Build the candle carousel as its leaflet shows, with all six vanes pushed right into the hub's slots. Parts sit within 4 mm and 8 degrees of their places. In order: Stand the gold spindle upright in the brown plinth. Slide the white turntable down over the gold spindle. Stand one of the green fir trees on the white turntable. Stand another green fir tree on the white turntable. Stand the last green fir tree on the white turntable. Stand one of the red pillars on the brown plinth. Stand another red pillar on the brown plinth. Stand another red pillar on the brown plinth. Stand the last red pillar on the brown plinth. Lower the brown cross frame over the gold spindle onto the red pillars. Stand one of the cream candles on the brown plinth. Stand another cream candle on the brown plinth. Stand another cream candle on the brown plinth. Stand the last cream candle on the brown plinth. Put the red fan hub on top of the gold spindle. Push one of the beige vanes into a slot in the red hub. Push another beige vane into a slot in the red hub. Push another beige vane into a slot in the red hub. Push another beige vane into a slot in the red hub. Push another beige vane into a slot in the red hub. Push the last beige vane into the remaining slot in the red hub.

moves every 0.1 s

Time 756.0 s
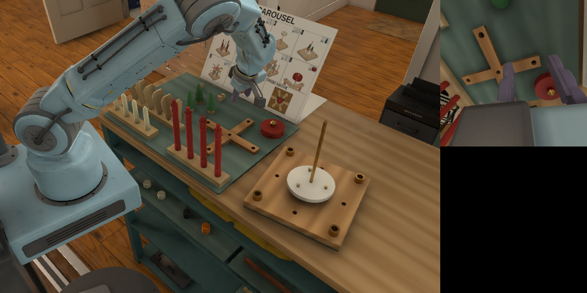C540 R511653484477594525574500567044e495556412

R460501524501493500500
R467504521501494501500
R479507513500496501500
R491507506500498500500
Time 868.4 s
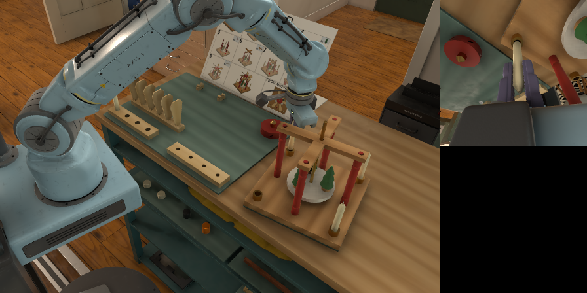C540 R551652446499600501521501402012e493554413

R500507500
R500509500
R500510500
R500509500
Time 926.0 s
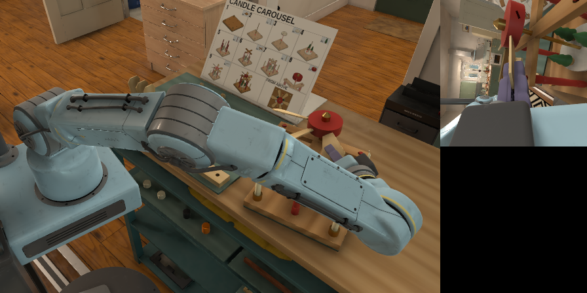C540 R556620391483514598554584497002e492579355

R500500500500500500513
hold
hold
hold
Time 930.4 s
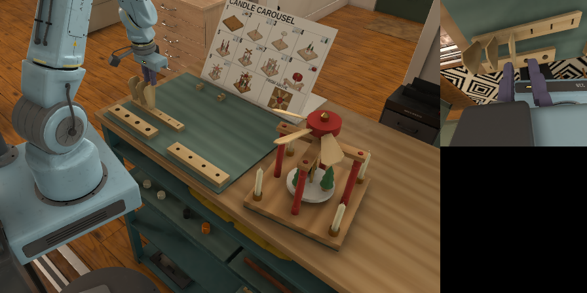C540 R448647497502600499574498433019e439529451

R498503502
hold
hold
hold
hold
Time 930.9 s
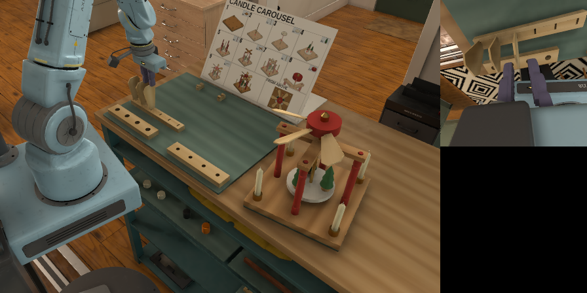C540 R447647498502600499574498432019e439529452

R500508500
R500516500
R500521500
R501522499
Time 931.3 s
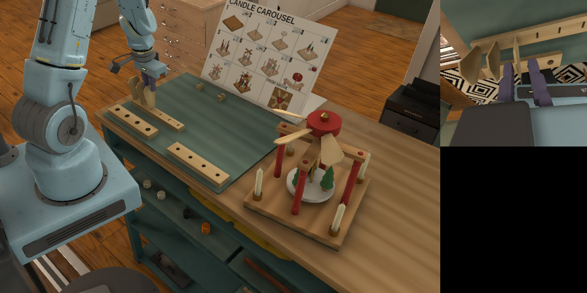C540 R447652498502600499574498433019e441532457

R501517498
R502511498
R502505498
R501502499
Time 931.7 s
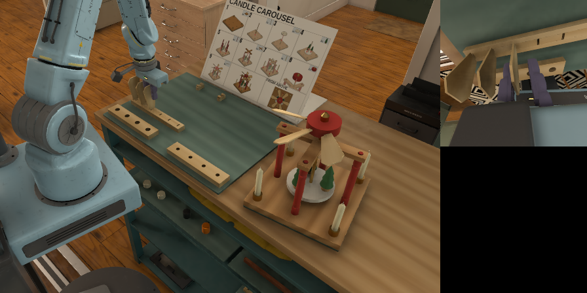C540 R448659497501600499574498433019e442535461

hold
hold
R500500501500500500481
hold
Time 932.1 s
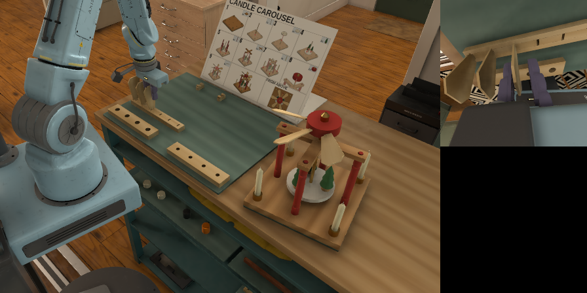C540 R448659497502600499574498432017e442535461

R500500500
hold
hold
hold
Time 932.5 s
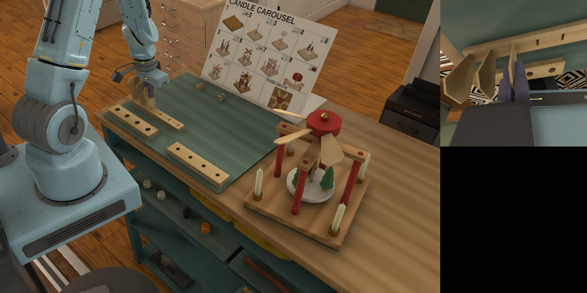C540 R448659497502600499574498432002e442535461

R500498500
R500491500
R499484500
R499483500
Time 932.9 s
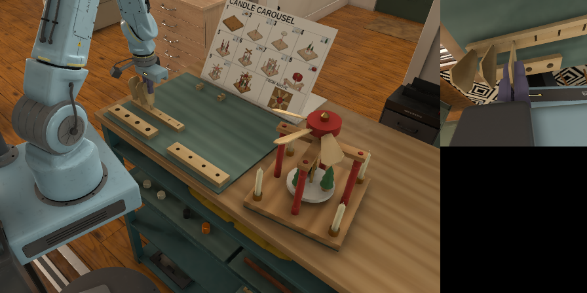C540 R448654497502600499574498432002e441533458

R500486501
R501492500
R500497500
hold
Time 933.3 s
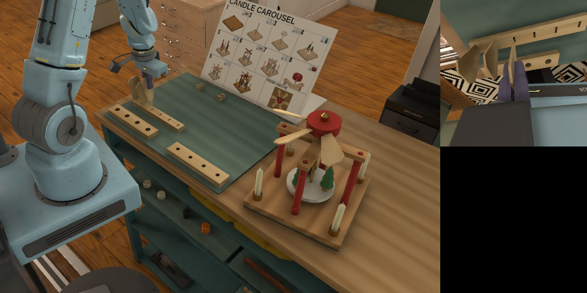C540 R448651497502600499574498433002e440531455

hold
R508496495497501500500
R516492490494501499500
R527490486489502498500
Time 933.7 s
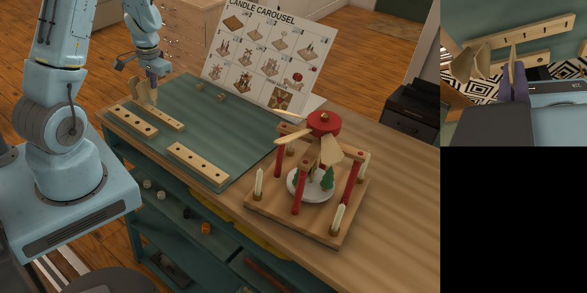C540 R453649494502600492573493432002e441531453

R537489483485503498500
R543490481483504498500
R546491479482504497500
R546491479482504497500
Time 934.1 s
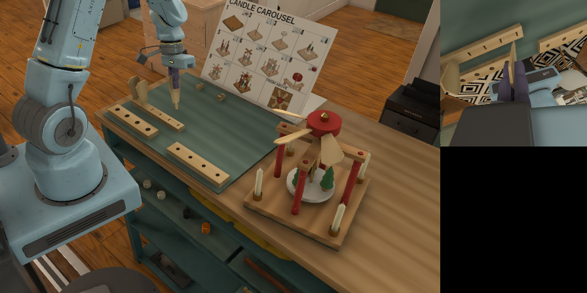C540 R472644485504594467568473432002e446533455

R546491479482504497500
R547490478482503497500
R548489477482503497500
R548488477482504496500
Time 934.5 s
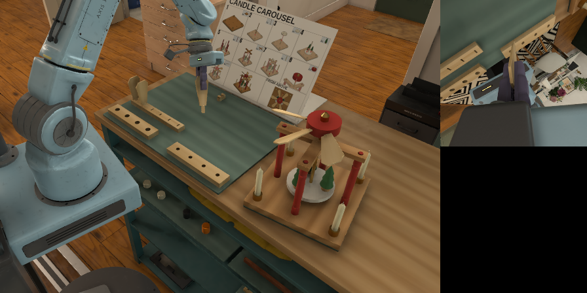C540 R492640475505582443563453438002e453539459

R548488478482504496500
R547487478482503497500
R546486478482503497500
R546486478482503497500
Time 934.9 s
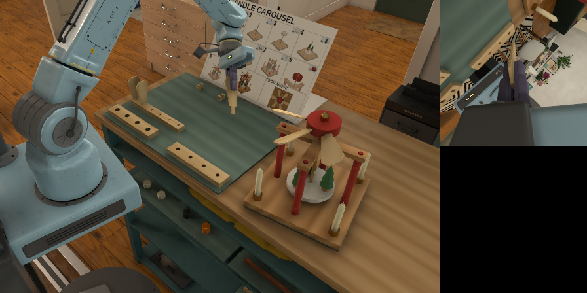C540 R510634467505567426558438448002e461547465

R545486479482504497500
R545486480482504497500
R545486480482503497500
R543487481482503497500
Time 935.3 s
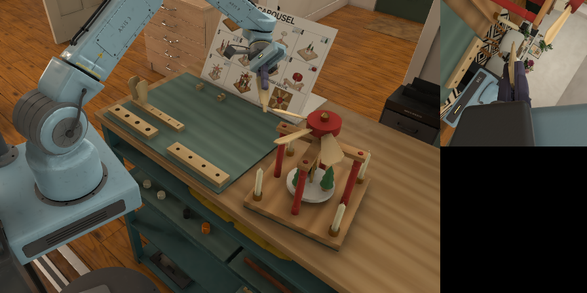C540 R532628456501542409552422465002e470560471

R542487481482503497500
R543487482481503497500
R542488482481503497500
R540489481483503497500
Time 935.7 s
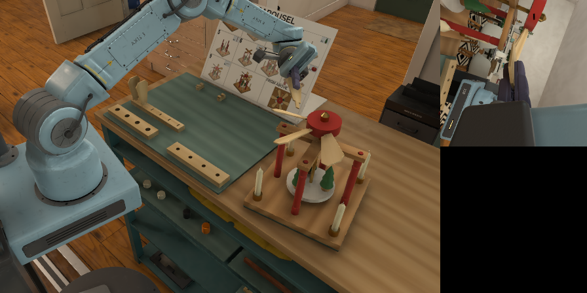C540 R548623449498519402548414482002e480578475

R534491481485503498500
R524494484489502499500
R514497488493500499500
R505498493
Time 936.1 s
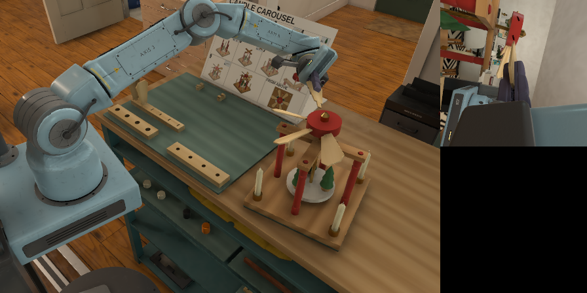C540 R559620442495503400545411495002e487591474

hold
hold
R500501496
R499502492e502494496
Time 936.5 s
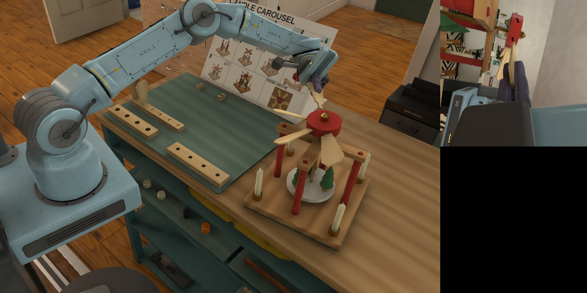C540 R559620440495502400545411496002e488590473

R499502491e502493495
R499502493500501500500e501496496
R499502494
R500501494
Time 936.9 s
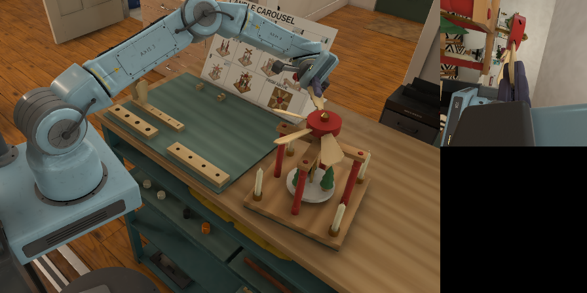C540 R559621437494502400545411496002e488588472

R500500493
R500499494
hold
R500500499
hold
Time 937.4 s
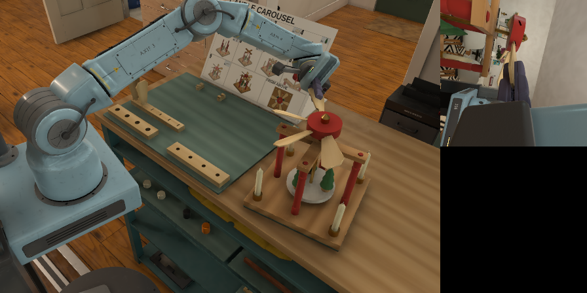C540 R559621435494502400545411496002e489587471

hold
R500500506
R500499512
R501498515
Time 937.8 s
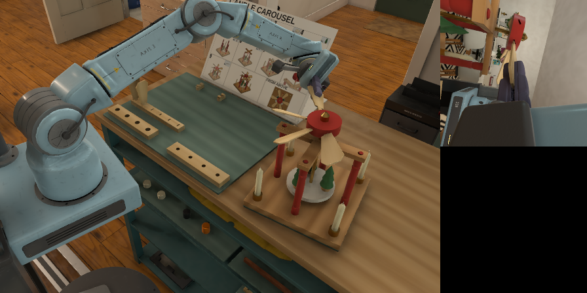C540 R559620438494502400545411496002e488588472

R502497513
R502499507
hold
R500500500
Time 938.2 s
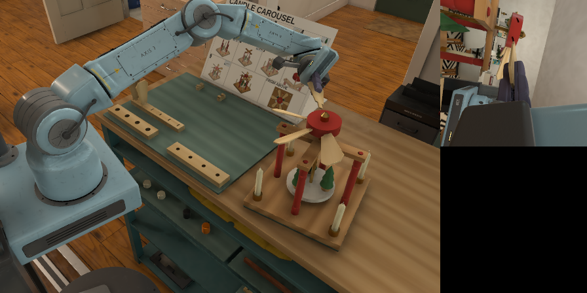C540 R559620441494502400545411496002e488591473

hold
R500500500
R499501496
R499501492
R499501492
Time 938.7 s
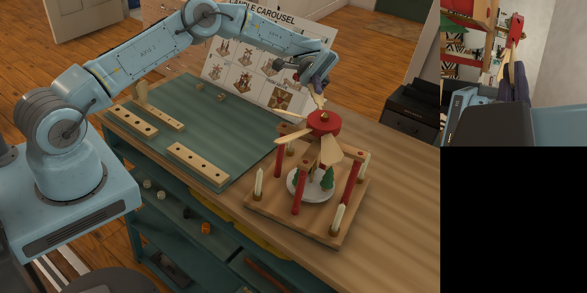C540 R559620440494502400545411496002e488590472

R499501493
R500501494
R500501493
R499500493
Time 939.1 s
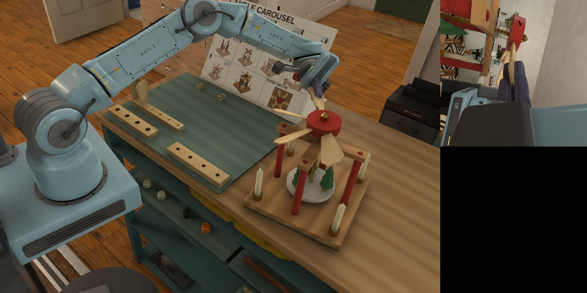C540 R559621436494502400545411496002e489588471

R499500495
R500500497
hold
hold
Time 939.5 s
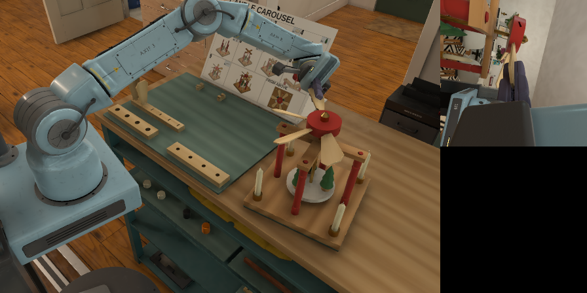C540 R559621435494502400545411496002e489587471

hold
hold
R500500496
R499500492500500501500
R499500490
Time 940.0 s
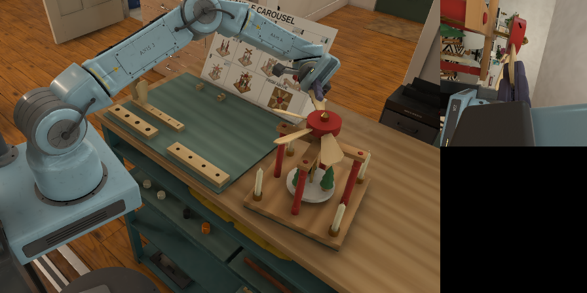C540 R559621433494502400546411496002e489586470

R499500492
R499500497500497500500
R497500500500493500500
R494500501500489499500
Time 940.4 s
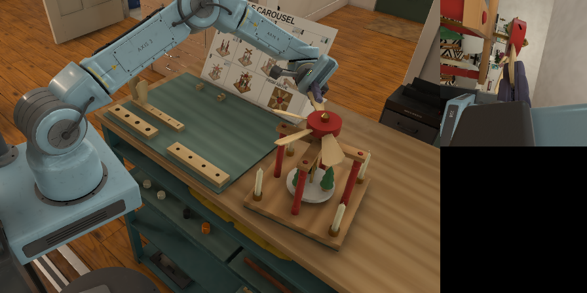C540 R558621431499502400546411498002e487582470

R493500501500487499500
R491500500500486500500
R490500499500486500500
R490500498500486500500e485473495
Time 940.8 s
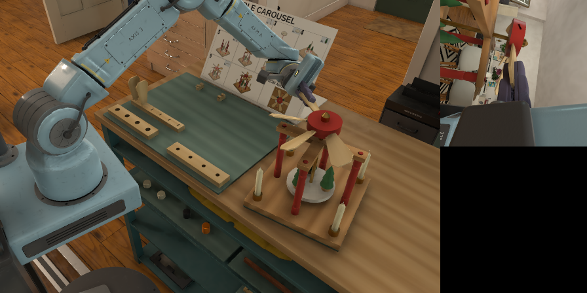C540 R554621431520501402545411508002e480571471

R491500497500486500500
R491500496500485500500
R490500497500486500500
R491500496500486500500
